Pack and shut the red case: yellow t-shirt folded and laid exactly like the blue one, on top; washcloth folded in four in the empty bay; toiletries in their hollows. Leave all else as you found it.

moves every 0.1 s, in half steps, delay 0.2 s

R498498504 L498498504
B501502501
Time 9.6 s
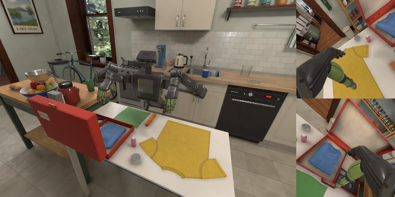C527 R434604460500600500462500407096t515488623i521606624m504606625r487607622l472604602e398590535 L538608444500600501537499593096t515512623i521394624m504394625r487393622l472396602e605602490

B503508504
B505517509
L505500498 B508526513
B510535517
B512542520
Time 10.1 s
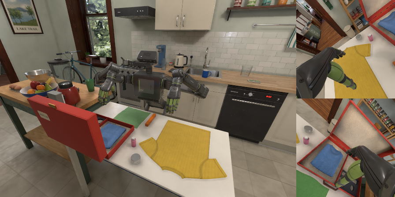C527 R439604457501600500464500407096t515488623i521606624m504606625r487607622l472604602e402590532 L543607442501600501536499593096t515512623i521394624m504394625r487393622l472396602e609602489

B514548524
B515553527
B516557529
B517560530
B518563531
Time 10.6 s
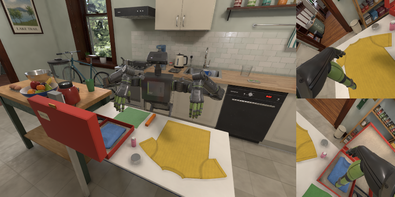C527 R472604435500600500472500404096t515488623i521606624m504606625r487607622l472604602e426590509 L577608430501600501527499596096t515512623i521394624m504394625r487393622l472396602e635602483

B518564532
B518563531
B518562531
B517559529
B516555528
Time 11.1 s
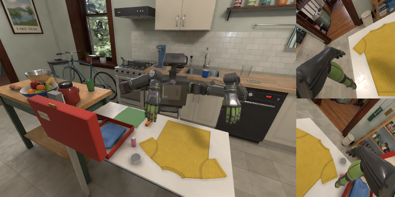C527 R519604411500600500483500401096t515488623i521606624m504606625r487607622l472604602e463590479 L623608418500600501516499599096t515512623i521394624m504394625r487393622l472396602e674602479

R497498503 B515550525
B513544522
B511537518
B509530515
B506522511
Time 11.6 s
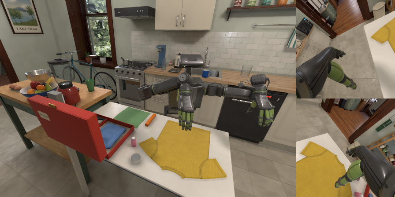C527 R558604396500600500493500400096t515488623i521606624m504606625r487607622l472604602e497590457 L661608413500600501506499600096t515512623i521394624m504394625r487393622l472396602e708602478

B504513507
hold
hold
hold
hold
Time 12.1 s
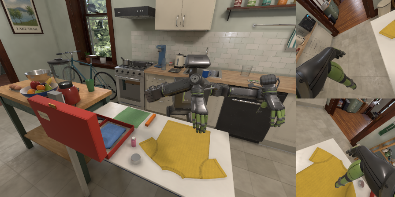C527 R570604392500600500496500400096t515488623i521606624m504606625r487607622l472604602e510590451 L673608412500600501503499600096t515512623i521394624m504394625r487393622l472396602e720602478

hold
hold
hold
hold
R497498503
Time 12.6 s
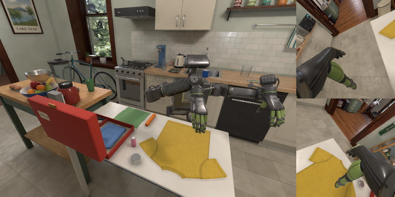C527 R570604392500600500496500400096t515488623i521606624m504606625r487607622l472604602e510590450 L673608412500600501503499600096t515512623i521394624m504394625r487393622l472396602e720602479

hold
R503500503501498498500 L499498502
R509502504502496495500
R513506506504494491500e495504502
R518508508504490486500e489504504
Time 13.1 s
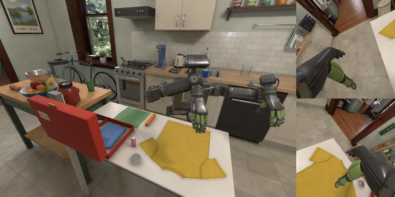C527 R570604393501600501497501400096t515488623i521606624m504606625r487607622l472604602e510590450 L672608412500600501503499600096t515512623i521394624m504394625r487393622l472396602e720602479

R524508510505488483500e493506501
R531510514508486477500e493506501
R537510516509486474500e490510502
R541508520512484468500e488512503
R546502524513484464500e485516504
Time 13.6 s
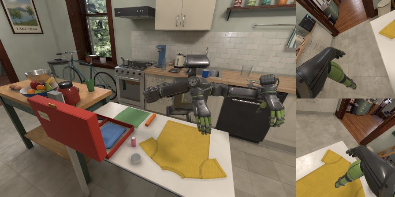C527 R578607395516598507508506400096t515488623i521606624m504606625r487607622l472604602e509592451 L672608412500600501503499600096t515512623i521394624m504394625r487393622l472396602e720602479

R548498530516484459500e485514504
R549490532516484454500e482512507
R548480534518486449500e482514507
R547470533522490444500e482518507
R542458529524492441500e482520507
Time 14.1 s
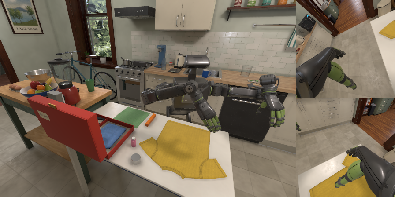C527 R593606403548584525526513404096t515488623i521606624m504606625r487607622l472604602e504595452 L673608412500600501503499600096t515512623i521394624m504394625r487393622l472396602e720602479

R534446526527496438500e478522510
R522434519530502432500e478520510
R512424507533506429500e477522512
R499416493540512428500e480522511
R485412478547518427500e479520513
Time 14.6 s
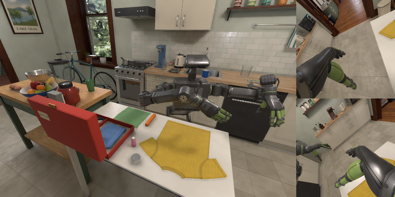C527 R603593409581542541538517409096t515488623i521606624m504606625r487607622l472604602e499600455 L672608412500600501503499600096t515512623i521394624m504394625r487393622l472396602e720602479

R472412464554522426500e482514512
R463422451562526427500e484506512
R452434440569526427500e487506510
R442450433573526427500e490506507
R430466426578526427500
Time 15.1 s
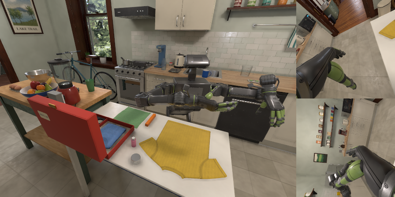C527 R598566399588457521538536415096t515488623i521606624m504606625r487607622l472604602e494603458 L672608412500600501503499600096t515512623i521394624m504394625r487393622l472396602e720602479

R415494419583528425500
R396514418588528418500
R382530425592526409500
R375544437592524405500
R378550453586522402500
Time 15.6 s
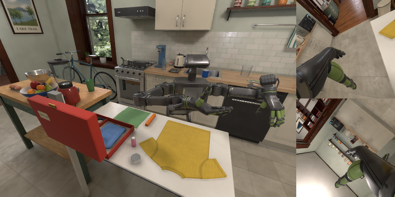C527 R573562375534420451556560442096t515488623i521606624m504606625r487607622l472604602e490604461 L672608412500600501503499600096t515512623i521394624m504394625r487393622l472396602e720602479

R388556473581520400500e480496520
R402562490576518400500e476496525
R416566507573520403500e480498522
R431570522571522407500e479500523
R442570533566522413500e478502525
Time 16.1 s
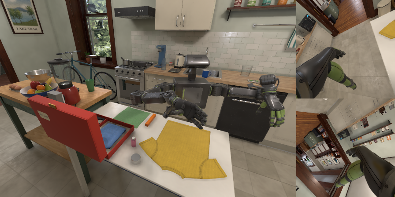C527 R541580364468482407590524464096t515488623i521606624m504606625r487607622l472604602e484604466 L672608412500600501503499600096t515512623i521394624m504394625r487393622l472396602e720602479

R447570542564524423500e477504527
R445572546563524436500e480502526
R441572551559522449500
R435568554556520461500
R432564560552514470500
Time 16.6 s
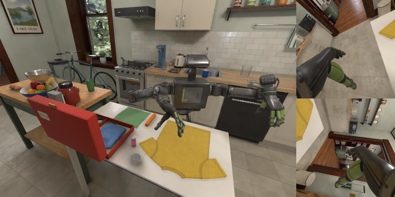C527 R524604375464562430583487446096t515488623i521606624m504606625r487607622l472604602e478604473 L672608412500600501503499600096t515512623i521394624m504394625r487393622l472396602e720602479

R435560563549508478500
R440552563544506480500
R447540562539502480500
R456532561534500482500
R464522558530498482500
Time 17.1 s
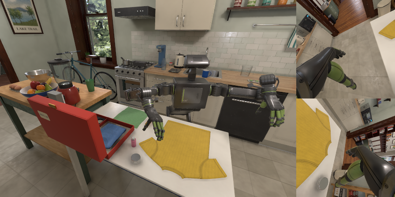C527 R508621393478592469574496433096t515488623i521606624m504606625r487607622l472604602e472606483 L672608412500600501503499600096t515512623i521394624m504394625r487393622l472396602e720602478

R470516554526496485500
R475510548522496485500
R480506541517496486500
R485502535514496489500
R490500528510498491500
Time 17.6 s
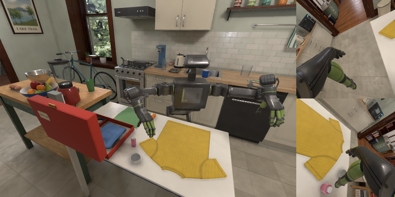C527 R499627408493599493575500434096t515488623i521606624m504606625r487607622l472604602e468608491 L672608412500600501503499600096t515512623i521394624m504394625r487393622l472396602e720602478

R493500521507498494500
R494500515504498495500
hold
hold
hold
